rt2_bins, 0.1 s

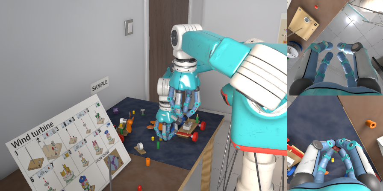R 368 57 86, 0 1 -100, 100 -4 0, 14, tips 0 -10 123, 10 0 123, 0 18 123, -12 0 122. L 268 322 327, 1 0 -100, -22 -97 0, 18, tips 0 16 123, 16 0 124, 0 -16 123, -16 0 124. Base. Camera 163 1103 689, 25 -89 -37, -96 -27 -1

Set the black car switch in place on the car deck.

0 127 124 130 127 129 143 255 128 128 128 128 128 128 128 128 128 128 128 128 128 128 128 128 128 128 218 128 128 128 128 128 128 128 128 128 128 128 128 128 128 128
